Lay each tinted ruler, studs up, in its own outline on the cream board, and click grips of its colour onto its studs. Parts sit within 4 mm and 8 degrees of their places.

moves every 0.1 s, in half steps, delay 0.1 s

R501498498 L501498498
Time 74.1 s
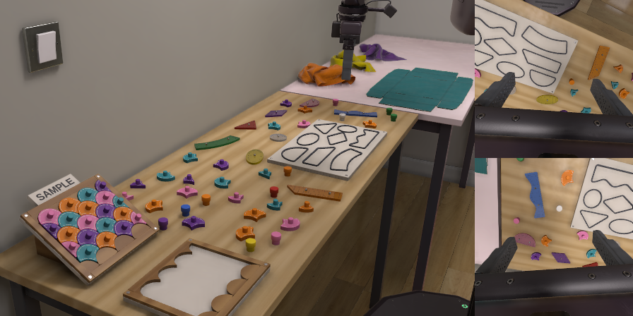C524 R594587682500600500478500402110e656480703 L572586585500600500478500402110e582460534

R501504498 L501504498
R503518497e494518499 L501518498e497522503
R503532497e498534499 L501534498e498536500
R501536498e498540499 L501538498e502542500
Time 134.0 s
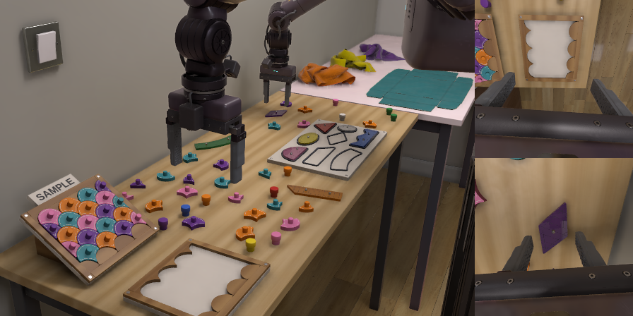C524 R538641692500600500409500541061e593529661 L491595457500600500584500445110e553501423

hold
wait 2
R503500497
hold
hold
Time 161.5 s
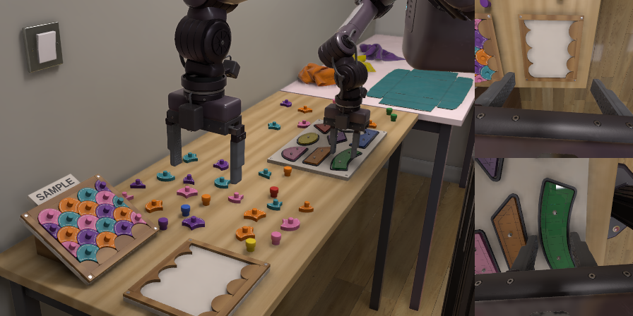C524 R575641590500600499587500451046e601551657 L491595457500600500584500445110e553501424

R447468447500508500500e394494459
R434484435500508500500e380488444
R430494430500510500500e382480433
R432498430500510500500e391470427
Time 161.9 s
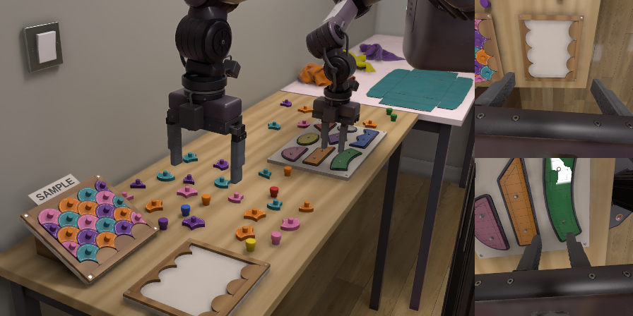C524 R563636579500600500584500446035e576549646 L490595456500600500584500445110e552501424

R435498431500510500500e402464422
R435498431500510500500e413458420
R433498431500508500500e430466418
R431498434500508500500e449486424
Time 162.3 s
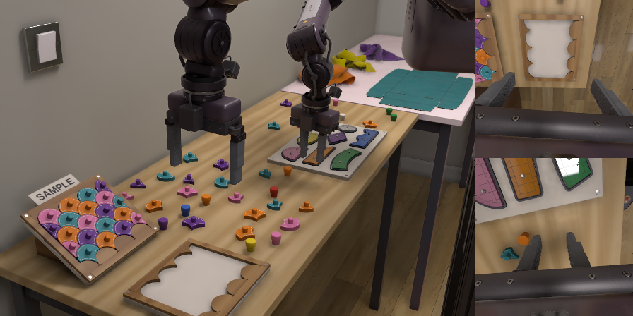C524 R547636563500600500580500440035e557541628 L490595456500600500584500445110e553501423

R433500433498510500500e464502426
R436502437499510502500
R447506447500508502500
R459508458500506500500
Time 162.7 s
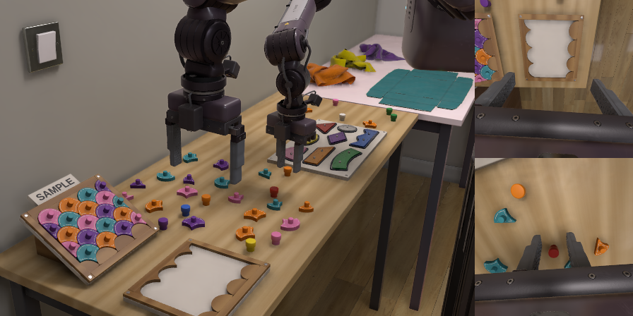C524 R532637549500600500575500434035e550542613 L490595456500600500584500445110e553500423

R475510473
R487510487
R495506497
hold
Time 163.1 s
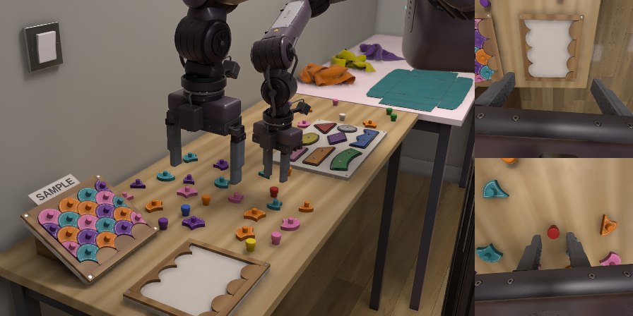C524 R526639543500600501574500433035e549543607 L490595456500600500584500445110e553500423

R502500501
hold
R502500501
R502512501
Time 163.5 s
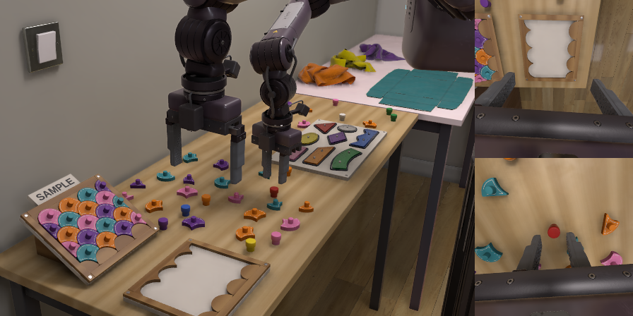C524 R526640543500600500574500433035e549543607 L490595456500600500584500445110e553500423

R503528503
R505532503
R504528501
R502522501
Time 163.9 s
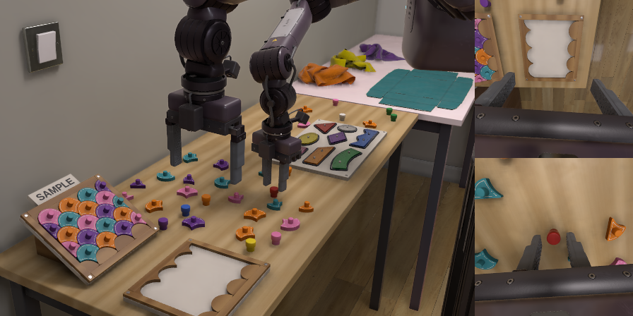C524 R527646543500600500574500433035e550546606 L490595456500600500584500445110e553500423

R502514501
R502506501498502500500
hold
hold
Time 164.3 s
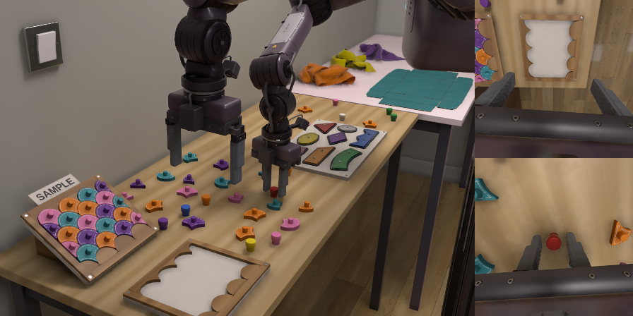C524 R527649543500600500573500432035e551548606 L490595456500600500584500445110e553500423

R502498500500500502465
hold
R502498501
hold
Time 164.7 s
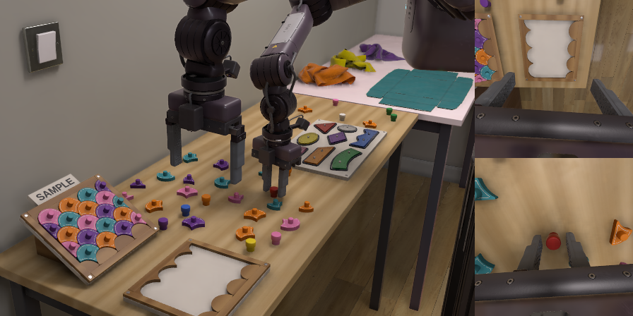C524 R527648543500600500573500432020e551548606 L490595456500600500584500445110e553500423

hold
hold
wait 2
R502480501
R503462505
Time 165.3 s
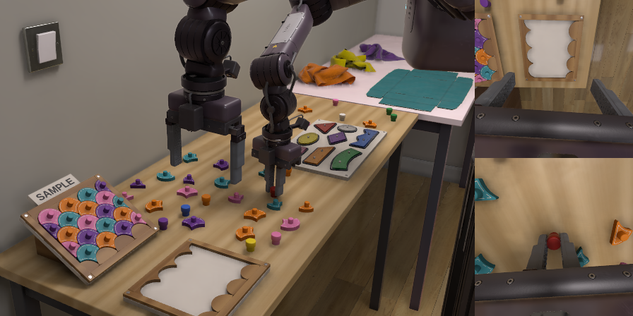C524 R527648543500600500573500432018e551547606 L490595456500600500584500445110e553500423

R511448522e494468526
R520442543
R530454569
R539476589
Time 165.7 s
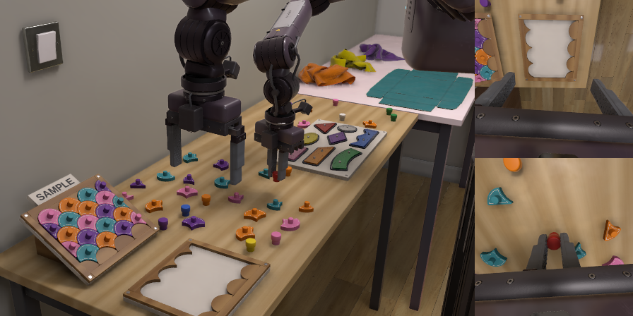C524 R529637549499600500573501432018e552540618 L490595456500600500584500445110e553501423

R543490597
R543498597
R543500595e552484580
R543500595e557480575
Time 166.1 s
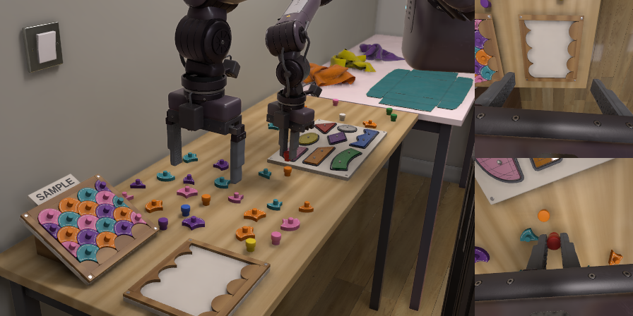C524 R538635571499600500573500432018e562537638 L490595457500600500584500445110e553501423

R543500597e567480577
R544500599
R543500597
R543500597
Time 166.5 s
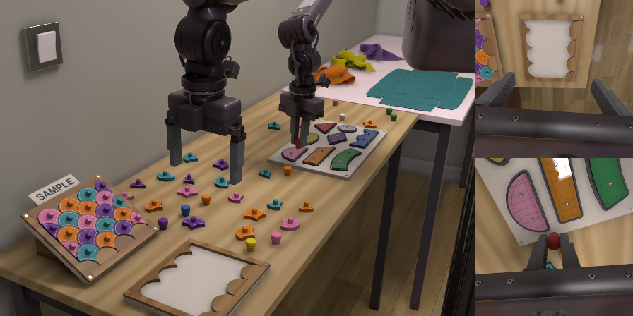C524 R547635592499600500573500432018e580533654 L490595456500600500584500445110e553501423

R543500597
R541500597
R541500597e590474532
R543498595
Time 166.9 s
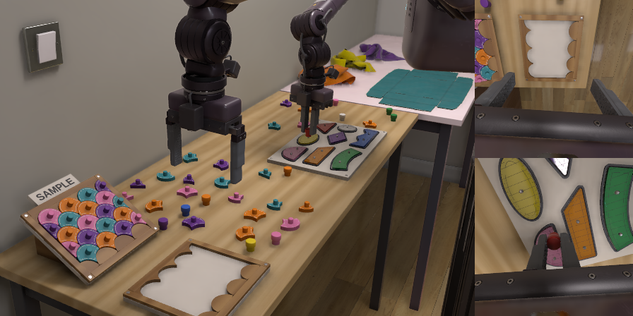C524 R556635613500600500573500432018e601528664 L490595457500600500584500445110e553501423

R543498595
R543500597
R543500595
R540502591
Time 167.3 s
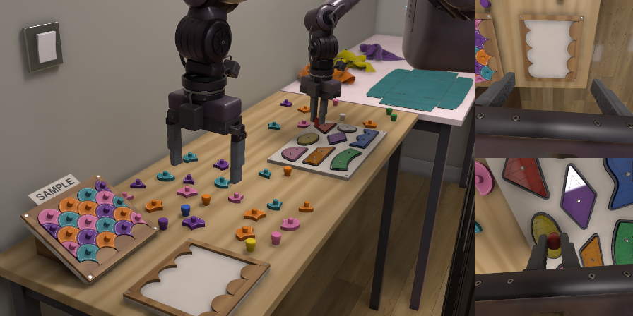C524 R565635635499600500573500432018e622525667 L491595457500600500584500445110e553501423

R535502578
R527502564502500500500
R520504543
R512506526
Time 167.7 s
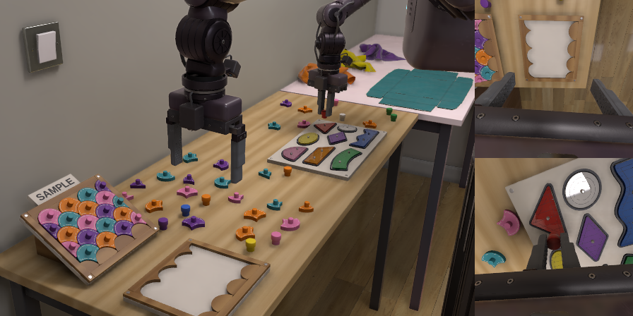C524 R572636651500600500573500432018e632523666 L491595457500600500584500445110e552501424

R507504511
R502500501
hold
hold
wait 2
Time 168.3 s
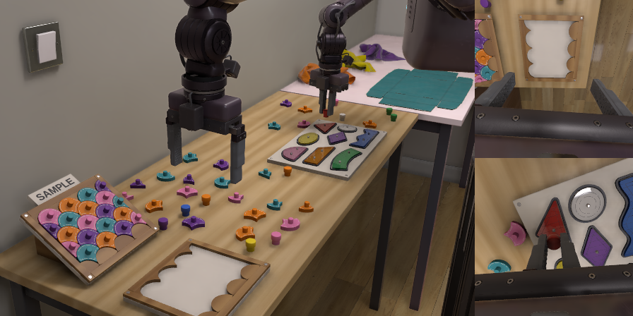C524 R573636653500600500573500432018e632523666 L490595457500600500584500445110e552501424

R501498498
hold
R500498498
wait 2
R502514500
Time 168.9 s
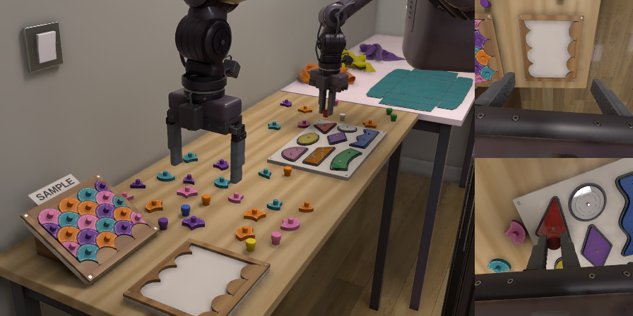C524 R573636653500600500573500432018e632523666 L490595457500600500584500445110e552501424

R504528499
R504530499
R502524500
R502518500
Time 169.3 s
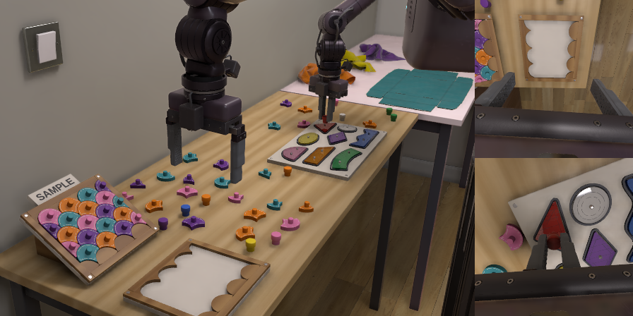C524 R573642653500600500573500432018e628524666 L490595457500600500584500445110e552501424

R502514500
R502514500
R502520500
R502526500
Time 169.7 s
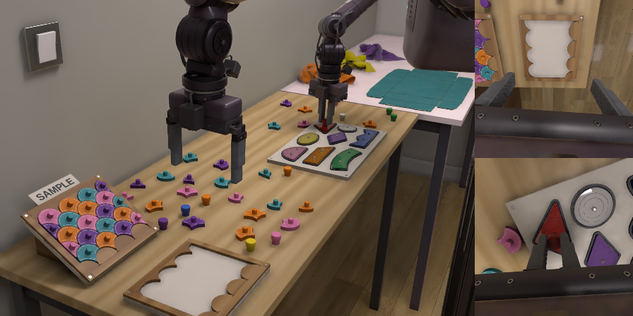C524 R573644653499600501573501432018e627525666 L491595456500600500584500445110e552500424

R502530500
R502530500
hold
hold
R502514500
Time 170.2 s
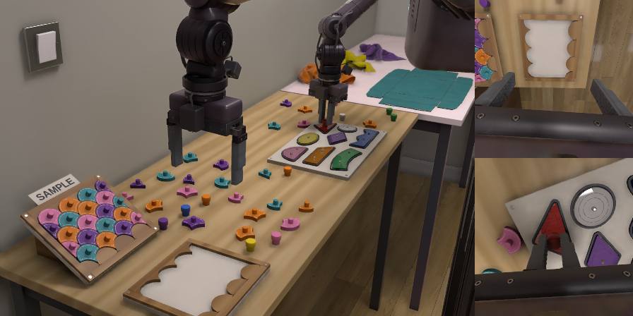C524 R573644653500600501573501432018e626525666 L491595456500600500584500445110e552500424

R502502500
R502496500
R504494499
R504494499500500500500
